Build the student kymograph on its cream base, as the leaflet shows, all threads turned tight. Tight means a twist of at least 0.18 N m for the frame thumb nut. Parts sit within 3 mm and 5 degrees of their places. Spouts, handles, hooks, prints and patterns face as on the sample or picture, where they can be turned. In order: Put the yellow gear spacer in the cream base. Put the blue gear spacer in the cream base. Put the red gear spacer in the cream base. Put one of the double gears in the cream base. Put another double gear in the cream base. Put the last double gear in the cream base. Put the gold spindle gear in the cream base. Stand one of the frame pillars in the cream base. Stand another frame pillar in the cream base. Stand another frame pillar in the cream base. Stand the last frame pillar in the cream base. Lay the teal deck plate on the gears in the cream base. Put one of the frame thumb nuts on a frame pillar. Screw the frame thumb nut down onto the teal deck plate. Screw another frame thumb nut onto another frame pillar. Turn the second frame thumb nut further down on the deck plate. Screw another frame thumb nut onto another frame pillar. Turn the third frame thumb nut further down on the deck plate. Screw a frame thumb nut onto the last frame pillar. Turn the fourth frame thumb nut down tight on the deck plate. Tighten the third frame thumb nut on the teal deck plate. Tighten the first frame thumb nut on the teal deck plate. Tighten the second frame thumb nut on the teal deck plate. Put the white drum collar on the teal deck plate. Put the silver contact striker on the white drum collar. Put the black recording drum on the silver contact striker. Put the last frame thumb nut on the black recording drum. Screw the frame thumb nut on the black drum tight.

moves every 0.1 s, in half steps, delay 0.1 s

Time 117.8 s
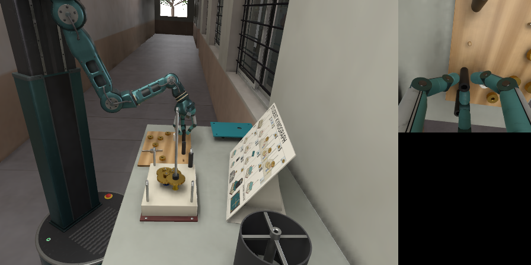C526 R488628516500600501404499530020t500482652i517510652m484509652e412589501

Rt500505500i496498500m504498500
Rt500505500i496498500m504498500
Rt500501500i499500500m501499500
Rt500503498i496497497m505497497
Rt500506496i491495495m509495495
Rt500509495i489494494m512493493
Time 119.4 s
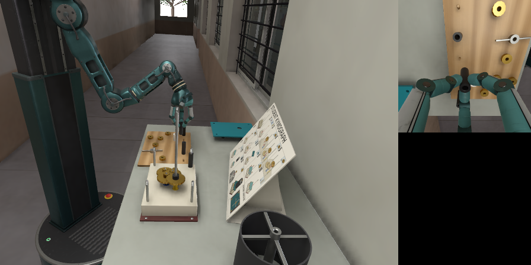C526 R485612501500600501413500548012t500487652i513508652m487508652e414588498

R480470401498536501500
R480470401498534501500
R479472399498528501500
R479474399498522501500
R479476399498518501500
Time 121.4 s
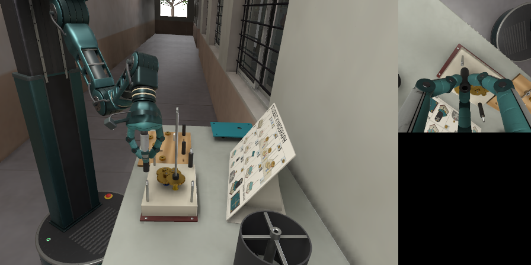C526 R467590398500600500485500599012t500487652i513508652m487508652e426572453

hold
hold
R501508502
R501516502
R501522502500502500500
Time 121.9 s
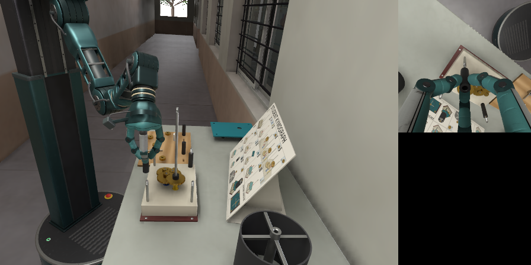C526 R467591397500600500486500599012t500487652i513508652m487508652e426571452

R501524502
R503524501
R503524501
R501522502
R499520503
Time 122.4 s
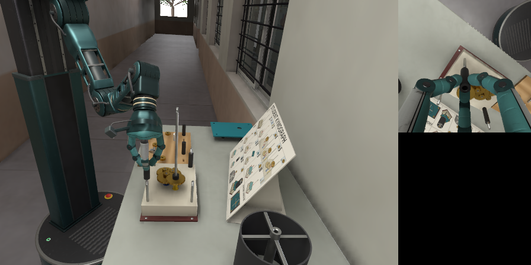C526 R468598397500600500487500599012t500487652i513508652m487508652e424574455

R500520500
R499524498
R499536498
R499546498
R500552500i491494495m510493494
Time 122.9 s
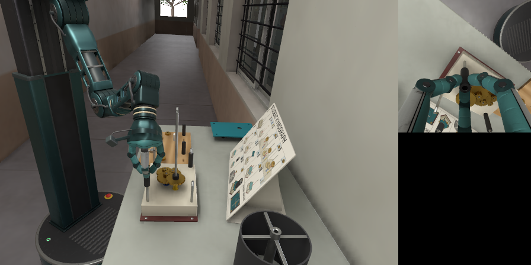C526 R467604397500600500486500599012t500487652i513508652m487508652e423576456

R500550500i491494495m510493494
R500544500i491494495m510493494
R500534500i491494495m510493494
R498524501i491494495m510493494
R498514501i491494495m510493494
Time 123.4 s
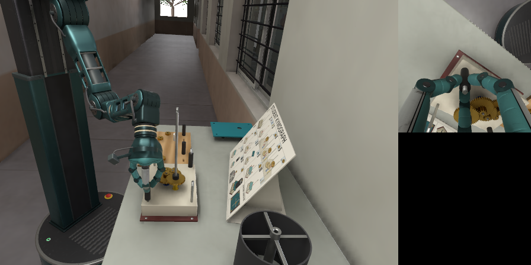C526 R467617397500600500486500599012t500487652i513508652m487508652e420579459

R500506500i491494495m510493494
Ri491494495m510493494
Ri491494495m509493494
Ri491494495m509493494
Rt500506497i493495496m507494496
Rt500502499i498498499m503498499
Rt500499500i501500500m500500501
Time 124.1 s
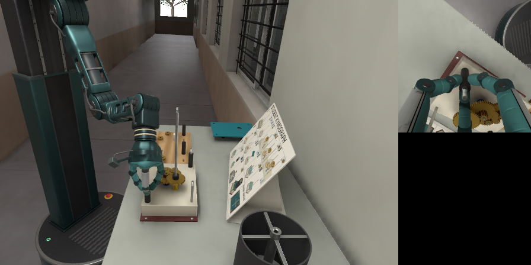C526 R467618397500600500486500599013t500486652i513508652m486508652e420579459

Rt500499500i501501500m499501500
Rt500498500i502501500m498501500
Rt500498500i502501500
Rt500493500i505503500m495503500
hold
Rt500495500
hold
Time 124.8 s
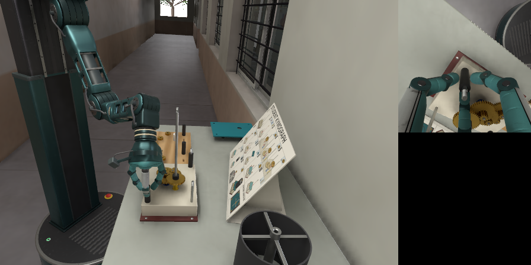C526 R467618397500600500486500599026t500478652i519511652m481511652e419579459

R500498500t500499500
R500492500
R500482500
R500466500
R501452502
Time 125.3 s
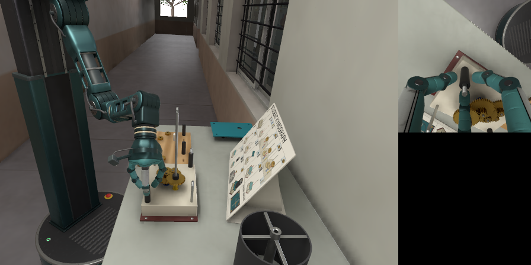C526 R467614397500600499486501599029t500477652i520511652m480511652e420578459

R502446508500496500500
R502448519502490499500
R506458541501478497500
R508470565502466495500
R510484586501454493500
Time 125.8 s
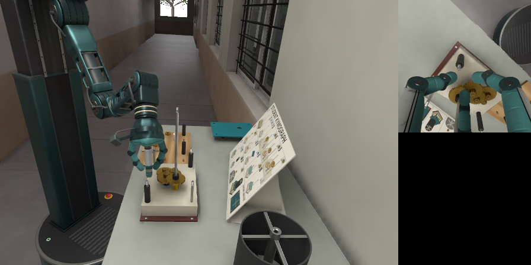C526 R468603404502600500475501597029t500477652i520511652m480511652e421578459

R514492600502450490500
R516502605503456492500
R520510603501466493500
R525518601502476495500
R527524600501484497500
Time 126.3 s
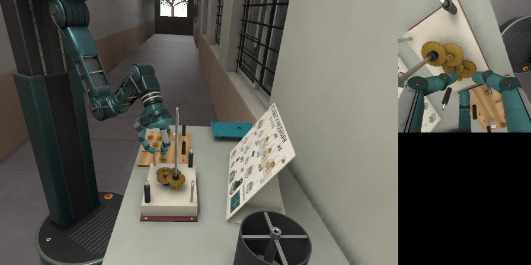C526 R473602431509600502441504580029t500477652i520511652m480511652e415585472

R526526598502490499500
R527526600502490499500
R527524600501490497500
R527524600501490497500
R529524599503486496500
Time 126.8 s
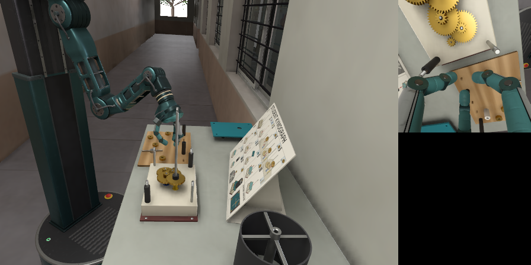C526 R480609458510599503432505573029t500477652i520511652m480511652e411589484

R533522597503480496500
R532520591502474495500
R530518583502472495500
R523514562502476495500
R516508539500484496500
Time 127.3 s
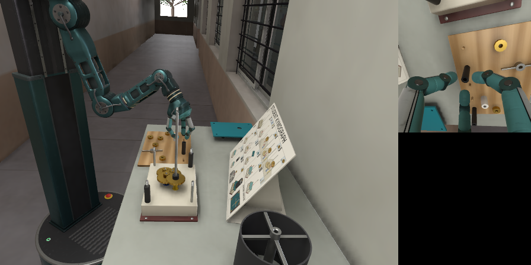C526 R489615483513599507418507556029t500477652i520511652m480511652e409590492

R509504518501492497500
hold
hold
hold
R498510501
